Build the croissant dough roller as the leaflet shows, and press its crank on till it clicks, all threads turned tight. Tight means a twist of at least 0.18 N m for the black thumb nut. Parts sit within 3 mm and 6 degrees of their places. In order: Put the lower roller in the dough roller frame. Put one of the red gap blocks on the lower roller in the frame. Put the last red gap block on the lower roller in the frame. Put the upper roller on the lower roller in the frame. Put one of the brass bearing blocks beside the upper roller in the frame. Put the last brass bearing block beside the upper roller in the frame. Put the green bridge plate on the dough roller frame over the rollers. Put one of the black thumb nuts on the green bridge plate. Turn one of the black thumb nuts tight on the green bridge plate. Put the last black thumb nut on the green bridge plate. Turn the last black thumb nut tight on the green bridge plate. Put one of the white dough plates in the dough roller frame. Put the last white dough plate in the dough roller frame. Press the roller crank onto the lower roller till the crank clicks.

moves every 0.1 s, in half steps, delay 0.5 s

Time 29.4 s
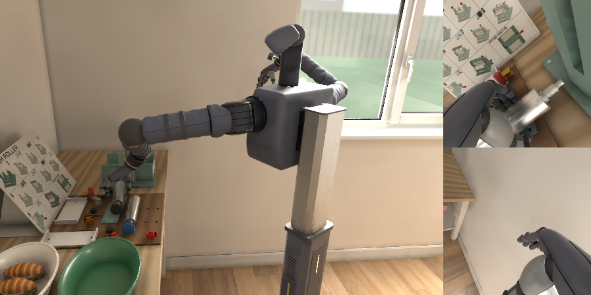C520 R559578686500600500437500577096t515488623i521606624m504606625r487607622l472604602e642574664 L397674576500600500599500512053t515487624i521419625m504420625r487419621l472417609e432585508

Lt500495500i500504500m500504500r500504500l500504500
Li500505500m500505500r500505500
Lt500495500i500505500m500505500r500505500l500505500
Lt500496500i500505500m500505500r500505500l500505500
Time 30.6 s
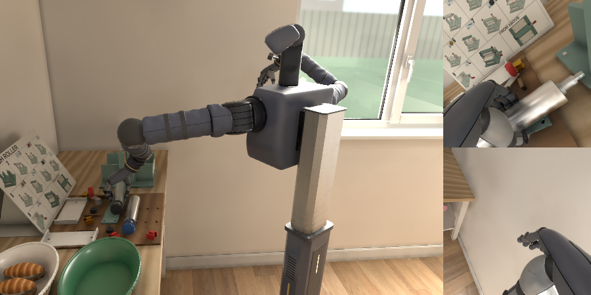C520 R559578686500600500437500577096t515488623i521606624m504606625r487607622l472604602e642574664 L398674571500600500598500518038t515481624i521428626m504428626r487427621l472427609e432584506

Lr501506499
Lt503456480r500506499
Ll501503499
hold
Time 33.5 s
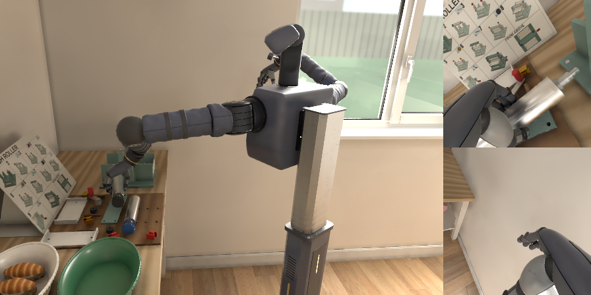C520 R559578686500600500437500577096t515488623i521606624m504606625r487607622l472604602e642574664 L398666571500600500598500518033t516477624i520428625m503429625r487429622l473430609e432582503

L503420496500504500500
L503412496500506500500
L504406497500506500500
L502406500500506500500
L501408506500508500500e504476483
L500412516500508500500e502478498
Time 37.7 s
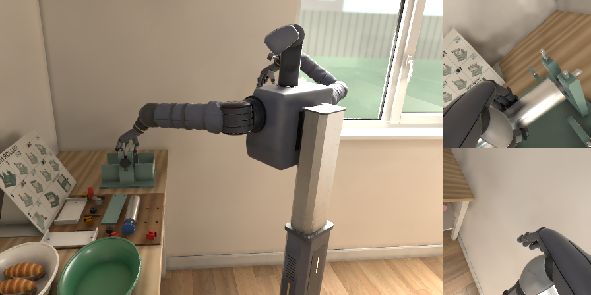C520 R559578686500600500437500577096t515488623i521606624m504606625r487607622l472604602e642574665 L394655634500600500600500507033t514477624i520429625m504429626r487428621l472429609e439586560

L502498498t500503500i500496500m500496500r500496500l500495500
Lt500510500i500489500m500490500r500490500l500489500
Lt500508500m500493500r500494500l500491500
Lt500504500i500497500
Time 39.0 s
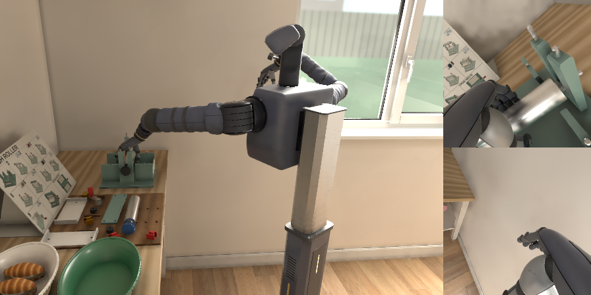C520 R559578686500600500437500577096t515488623i521606624m504606625r487607622l472604602e642574665 L394662634500600500600501507055t515488624i520418626m503418626r487418622l472416609e440589561

L500464498
L503440492500504500500e482462474
L511424478500512498500e471450451
L519414463500520498500t500494500i501505500m501506499r500505500l500508500e466448426
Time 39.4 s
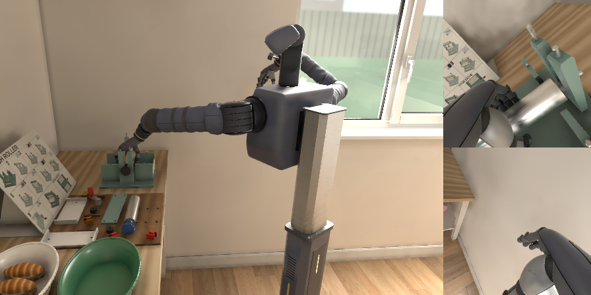C520 R559578686500600500437500577096t515488623i521606624m504606625r487607622l472604602e642574664 L394662634500600500600500507055t515488624i520418626m503418626r487418622l472416609e440589561

Re500500502 L524412450500526500500l500510500e466450412
L529416444500530500500t500494500i500505500m500506500r500505500l500504500e471456403
L532428439500534498500t500496500i500506500m500505500r500505500l500503500e479466404
L534440437500536498500t500496500m500504500r500505500e487470401
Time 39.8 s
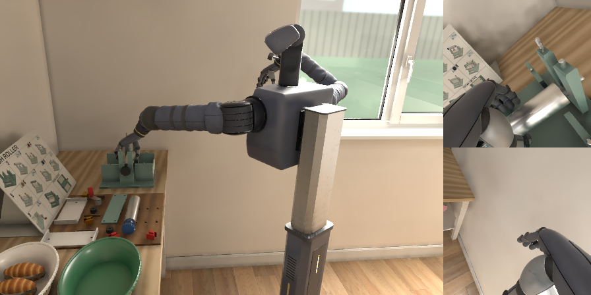C520 R559578686500600500437500577096t515488623i521606624m504606625r487607622l472604602e642574664 L395652633499600500600501504055t515488624i520418626m503418626r487418622l472416609e436582555

L536458435500536500500t501500500i500501500m500501500e493482402
Re499504504 L536476433498538500500t501492499i500504499m500502499e499492403
L536488433500538498500t500498500i500501500m500501500e507496400
Re498504502 L535498431500538498500t500494499i500504499m500502499
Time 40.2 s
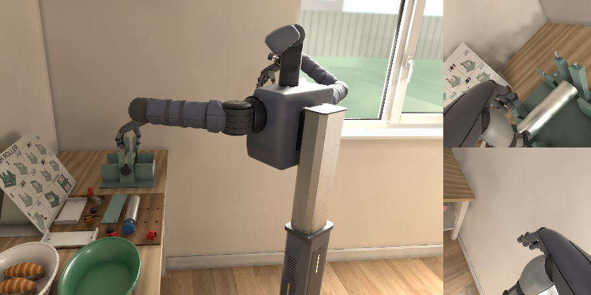C520 R559578686500600500437500577096t515488623i521606624m504606625r487607622l472604602e642574664 L400634622499600500599501484043t515482624i521424626m504425625r487423622l472424609e430572535

L534496433500538498500t500502500i500499500m500500501
L536496433500538498500
L536498433500536498500
L536498433500536500500
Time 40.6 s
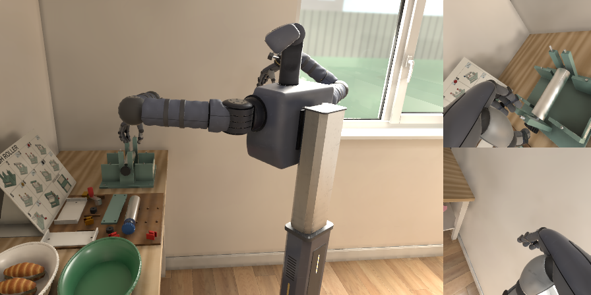C520 R560578686500600500437500577096t515488623i521606624m504606625r487607622l472604602e642574664 L407626609499600500592501460036t515479624i521428625m504428625r487428622l473426609e430570518

L536498433500538500500
L536498433498538498500
L534498433498538498500
L534496435500538500500
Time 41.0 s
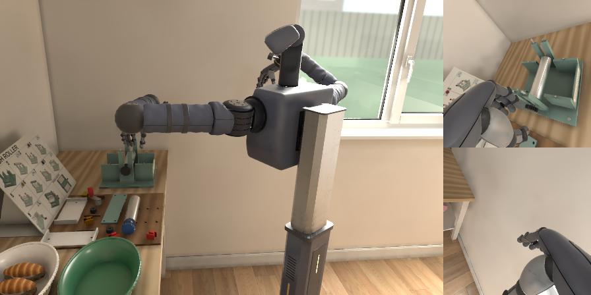C520 R559578686500600500437500577096t515488623i521606624m504606625r487607622l472604602e642574665 L415625594499600500577501436033t515477624i521429625m504428626r487428622l473426609e433571497

L536496435500538500500
L536498433500538500500
L536498433500538498500
L536498433500538498500e558516452
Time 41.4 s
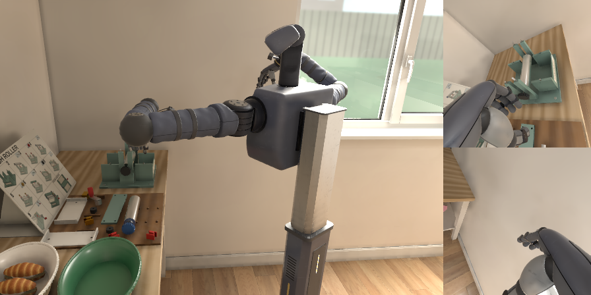C520 R559578686500600500437500577096t515488623i521606624m504606625r487607622l472604602e642574665 L424625578500600500553500415034t515478624i521429625m504428626r487428622l473426609e445574475

L534498433498538500500e557518456
L536498433498538500500e557516460
L536498433500538500500e558516464
L536498433500538500500e555514471
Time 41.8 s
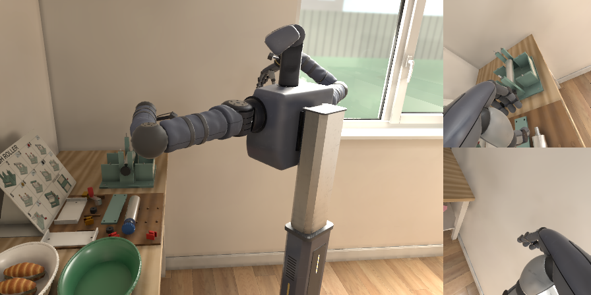C520 R559578686500600500437500577096t515488623i521606624m504606625r487607622l472604602e642574665 L432624563499600500527501404034t515478624i521429625m504428626r487428622l473426609e458576460

L534496433498538498500e549516475
L534496433498538498500
L534498433498538500500
L535500431498538500500
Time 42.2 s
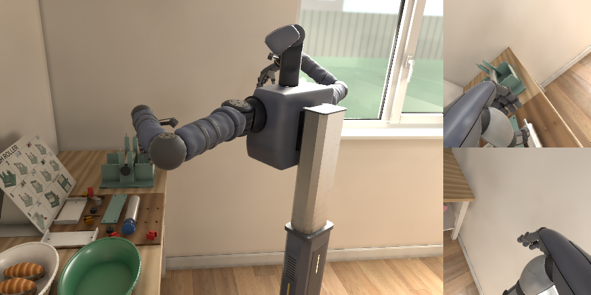C520 R559578686500600500437500577096t515488623i521606624m504606625r487607622l472604602e642574664 L439624548499600500499500400034t515478624i521429625m504428626r487428622l473426609e471580451

L535498431498538498500e539512489
L530498440498536498500
L524500450498528500500
L514502468498518500500
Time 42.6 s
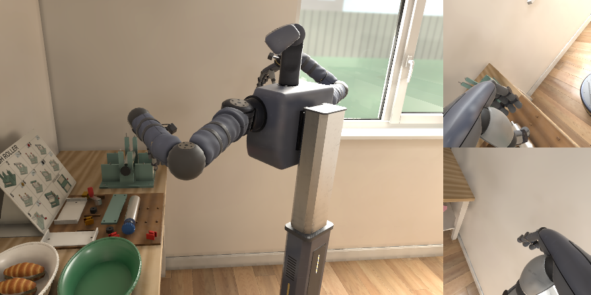C520 R559578686500600500437500577096t515488623i521606624m504606625r487607622l472604602e642574664 L447623534500600501471501404034t515478624i521429625m504428626r487428622l473426609e482583446

L506502485
L501502496498502498500
hold
hold
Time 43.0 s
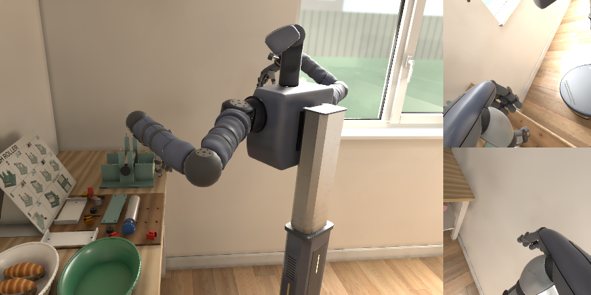C520 R560578686500600500437500577096t515488623i521606624m504606625r487607622l472604602e642574665 L455622520500600501446501416034t515478624i521429625m504428626r487428622l473426609e491585443

hold
B501500501
B507500509
B518500525
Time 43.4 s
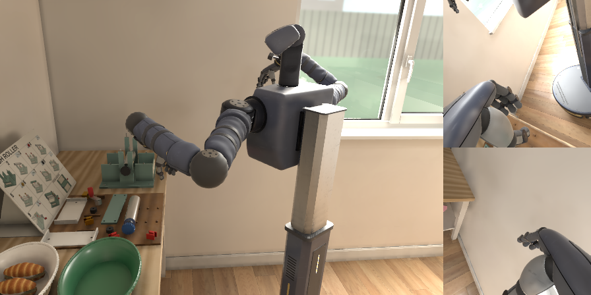C520 R559578686500600500437500577096t515488623i521606624m504606625r487607622l472604602e642574665 L456623517500600500442500419034t515478624i521429625m504428626r487428622l473426609e492585443

B530501543
R487504507 B540502556
R484504507 L490502505 B546503563
B548503565
